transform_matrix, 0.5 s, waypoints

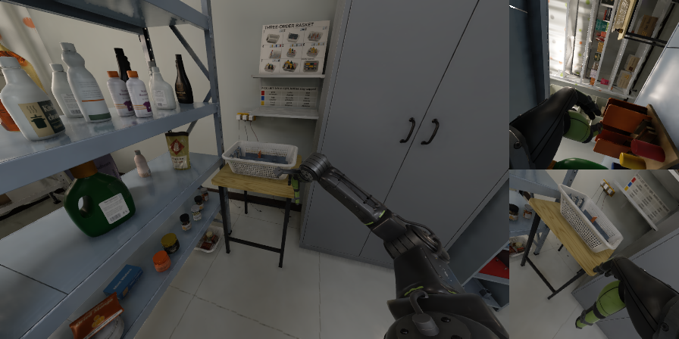R 518 -450 882, 10 -10 -99, 89 -43 13, 96, tips 15 -10 124, 21 99 126, 4 103 125, -13 104 121, -28 103 103. L 628 601 913, -9 77 -63, -73 -49 -48, 12, tips 15 -33 124, 24 -60 126, 6 -60 125, -10 -40 66, -22 -39 60. Base. Head -29 29. Camera 103 -44 1287, 77 -42 -48, -48 -88 0
right matrix: 0.437 0.894 0.102 0.518 0.899 -0.428 -0.096 -0.450 -0.042 0.134 -0.990 0.882; gripper: 0.096; thumb: 0.015 -0.010 0.124; index: 0.021 0.099 0.126; middle: 0.004 0.103 0.125; ring: -0.013 0.104 0.121; little: -0.028 0.103 0.103
left matrix: 0.680 -0.727 -0.091 0.628 -0.417 -0.486 0.768 0.601 -0.603 -0.484 -0.634 0.913; gripper: 0.012; thumb: 0.015 -0.033 0.124; index: 0.024 -0.060 0.126; middle: 0.006 -0.060 0.125; ring: -0.010 -0.040 0.066; little: -0.022 -0.039 0.060
base: 0.000 0.000 0.000
head: -0.499 0.498

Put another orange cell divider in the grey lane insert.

right matrix: 0.437 0.894 0.101 0.518 0.899 -0.428 -0.094 -0.450 -0.041 0.132 -0.990 0.882; index: 0.021 0.104 0.125; middle: 0.004 0.104 0.126
left matrix: 0.680 -0.728 -0.084 0.630 -0.419 -0.481 0.770 0.600 -0.601 -0.489 -0.632 0.913; middle: 0.006 -0.061 0.126; little: -0.021 -0.039 0.059
